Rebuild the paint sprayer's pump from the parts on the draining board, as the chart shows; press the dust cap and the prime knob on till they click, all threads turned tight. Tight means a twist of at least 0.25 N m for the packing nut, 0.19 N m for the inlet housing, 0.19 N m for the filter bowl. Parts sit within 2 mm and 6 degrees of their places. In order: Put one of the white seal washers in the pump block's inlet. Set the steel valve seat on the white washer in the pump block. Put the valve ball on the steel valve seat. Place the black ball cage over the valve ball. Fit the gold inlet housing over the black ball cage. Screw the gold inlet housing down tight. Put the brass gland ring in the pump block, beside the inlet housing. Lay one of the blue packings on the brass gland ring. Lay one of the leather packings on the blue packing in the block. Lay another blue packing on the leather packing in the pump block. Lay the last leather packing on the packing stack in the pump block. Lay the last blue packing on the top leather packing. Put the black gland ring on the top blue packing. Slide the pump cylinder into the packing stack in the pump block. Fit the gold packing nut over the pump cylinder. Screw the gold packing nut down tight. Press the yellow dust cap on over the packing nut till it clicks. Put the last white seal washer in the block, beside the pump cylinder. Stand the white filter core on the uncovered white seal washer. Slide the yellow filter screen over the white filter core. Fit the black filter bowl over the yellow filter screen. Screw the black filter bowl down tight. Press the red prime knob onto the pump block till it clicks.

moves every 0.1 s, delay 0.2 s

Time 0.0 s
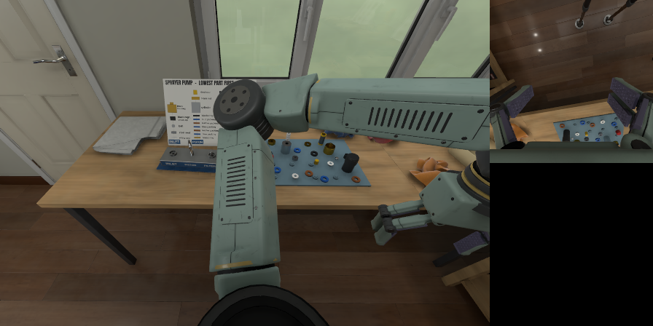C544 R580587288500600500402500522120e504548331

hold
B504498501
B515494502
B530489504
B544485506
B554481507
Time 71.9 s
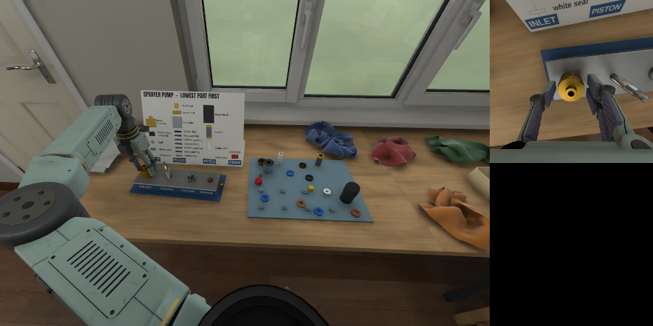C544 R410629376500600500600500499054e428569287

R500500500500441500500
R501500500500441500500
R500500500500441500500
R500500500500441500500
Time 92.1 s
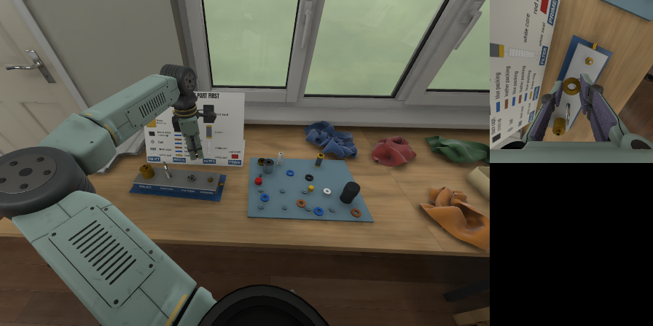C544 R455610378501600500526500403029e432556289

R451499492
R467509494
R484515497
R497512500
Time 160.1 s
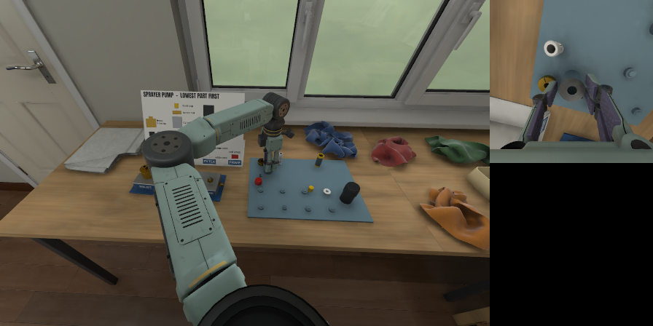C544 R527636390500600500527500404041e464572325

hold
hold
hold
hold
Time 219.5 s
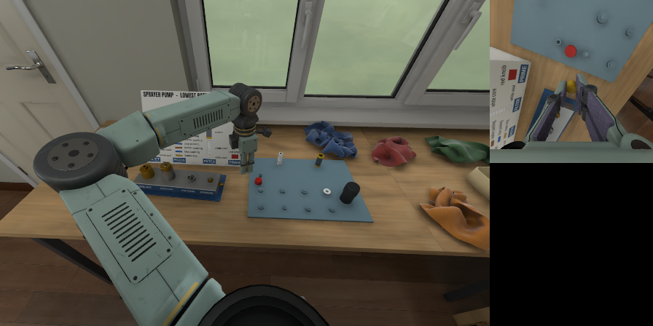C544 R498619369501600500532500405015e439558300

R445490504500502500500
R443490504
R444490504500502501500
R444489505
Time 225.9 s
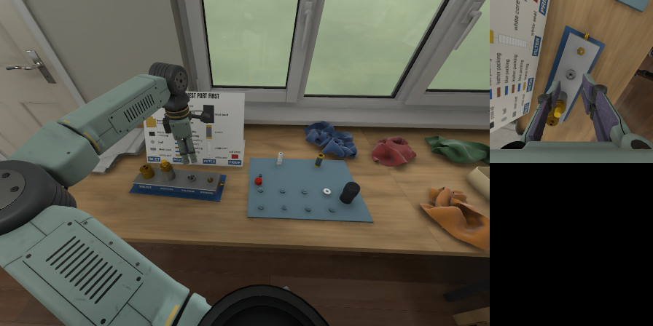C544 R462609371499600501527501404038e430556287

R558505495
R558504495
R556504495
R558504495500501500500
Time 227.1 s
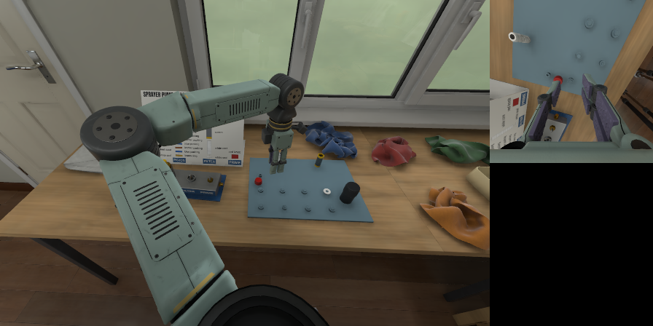C544 R533614365500600500524500403038e457552316

R557504495
R558504495
R557504495
R555507495
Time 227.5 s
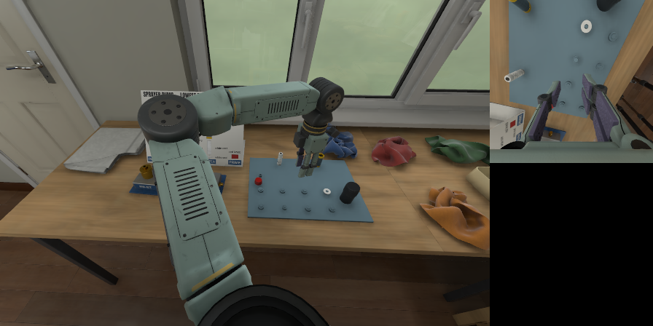C544 R557616363499600499524500403038e475552326

R554512495
R541523497
R522539499
R505543500
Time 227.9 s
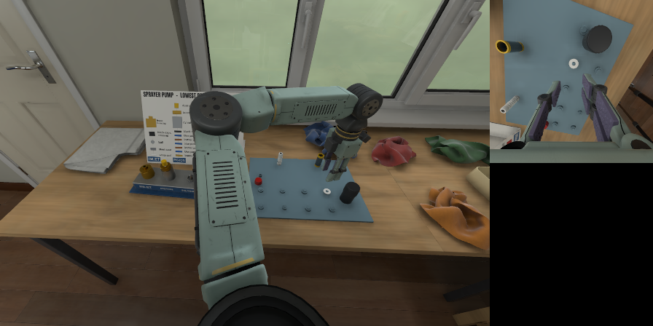C544 R577619361500600499524500403038e489554331

R499534500
R499520500
R499508500
hold
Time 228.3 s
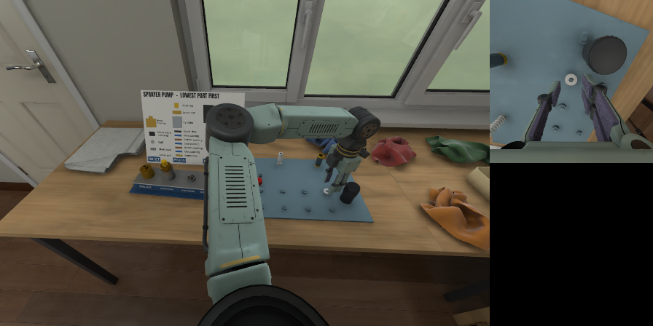C544 R580635361500600500524500403038e494562334

hold
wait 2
R500506501
R500512501
R500516501
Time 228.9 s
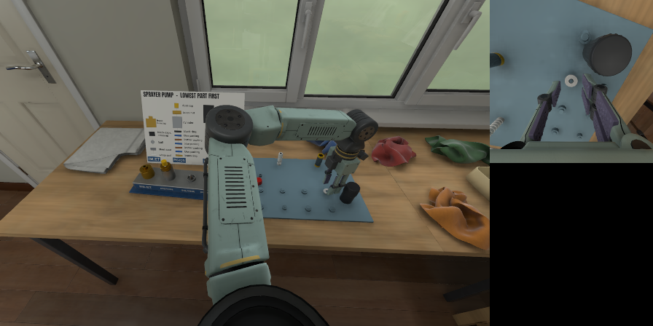C544 R580636361500600500524500403038e494562334

R500514500
R500509500
R500504500
R500501500
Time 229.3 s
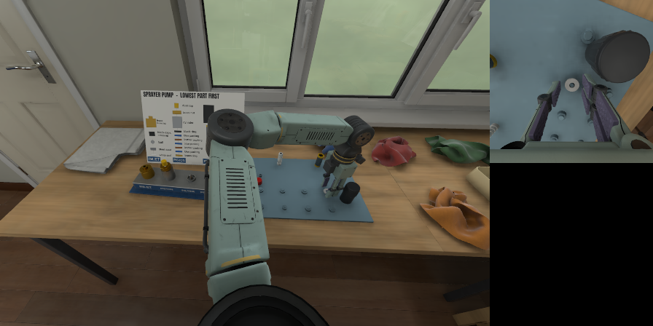C544 R579641362500600500524500403038e494565335

hold
R500500500500500500475
hold
hold
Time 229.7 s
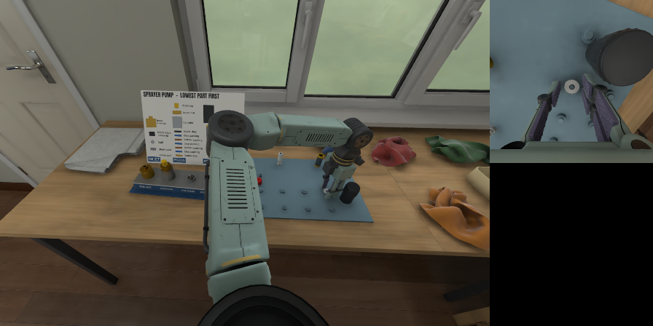C544 R579642362500600500524500403038e494565335

hold
hold
hold
hold
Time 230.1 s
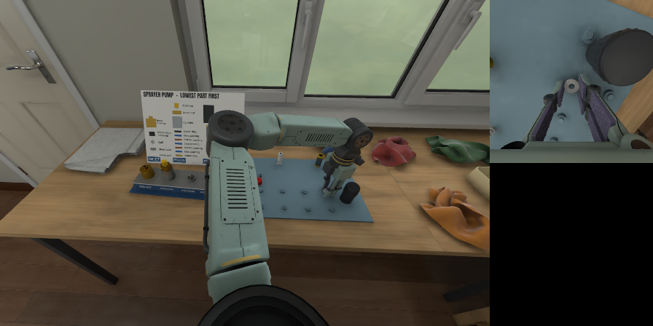C544 R579642362500600500524500403023e494565335

hold
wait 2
R500491500
R500481500
R500465500
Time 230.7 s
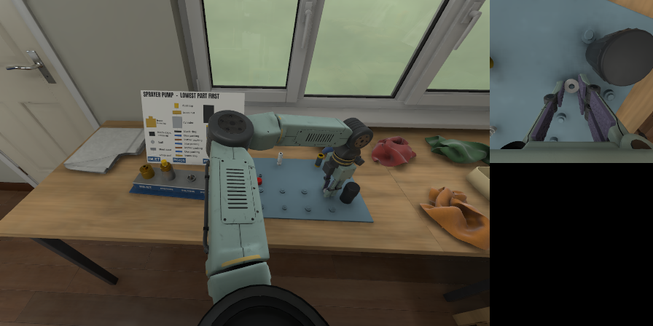C544 R579642362500600500524500403023e494565335

R498455500
R490451501
R479457502
R462474503
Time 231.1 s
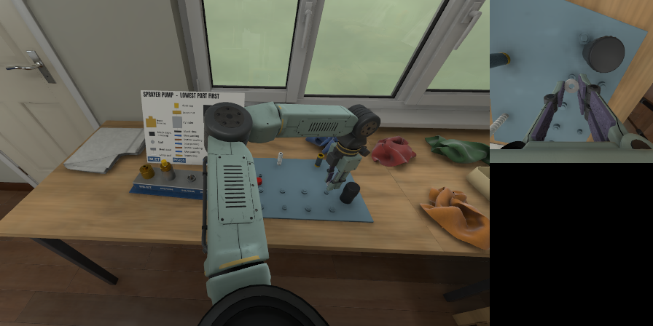C544 R579629362500600500524500403023e494559333

R448492504
R440502505
R440503505
R442503505500499500500
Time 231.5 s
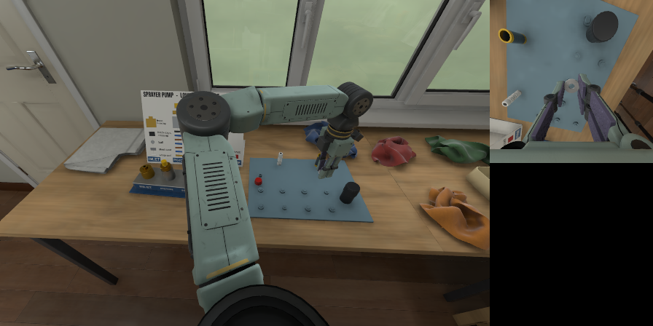C544 R562618363500600500524500403023e476553327

R440503505
R441503505
R441502505
R441503505499499501500
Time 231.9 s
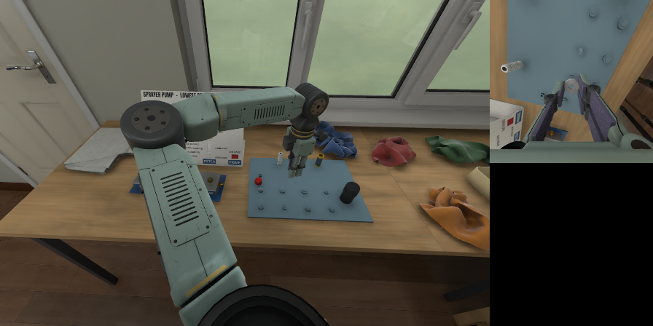C544 R538619365501600501525500403023e457554317

R441502504
R440503504500499501500
R440502505
R440502505500499500500
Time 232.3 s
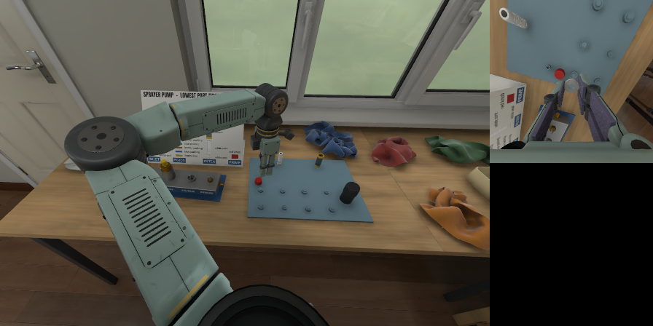C544 R514620366501600500525500403023e444555305

R441502505
R441503505
R441503505
R441502505
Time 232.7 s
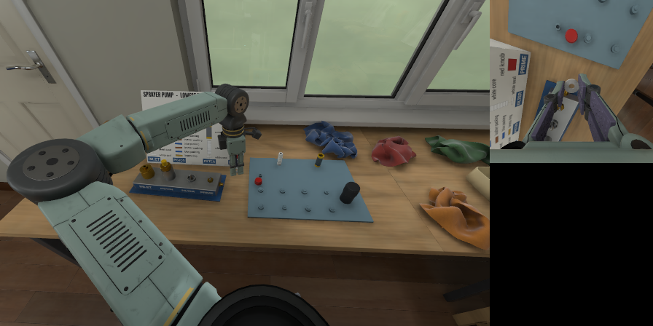C544 R489621368501600500526500403023e434558294

R442502505500499501500
R444505504
R448509504
R466514503
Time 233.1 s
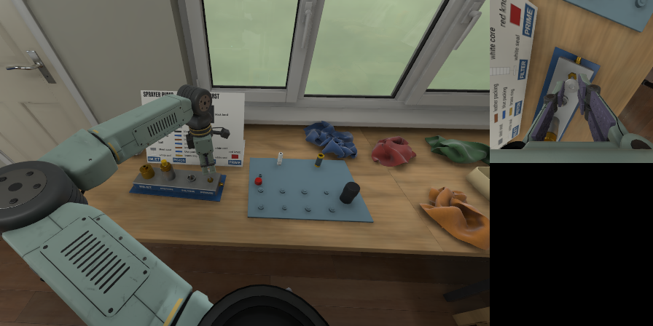C544 R465622370501600500527500404023e429561286

R485518502
R496513501
R500505500
hold
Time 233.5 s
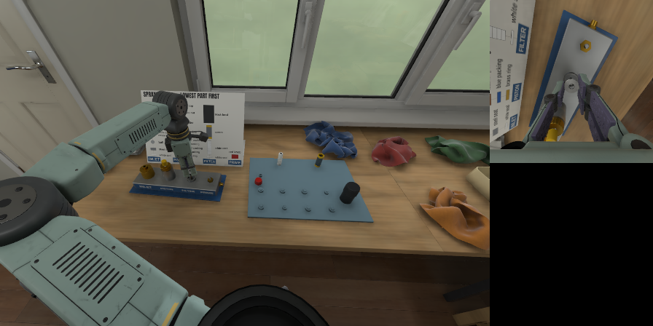C544 R453628371500600500527500404023e427564284

hold
R500500500
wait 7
R500505500501500500500
R500509500503500500500
R499512500
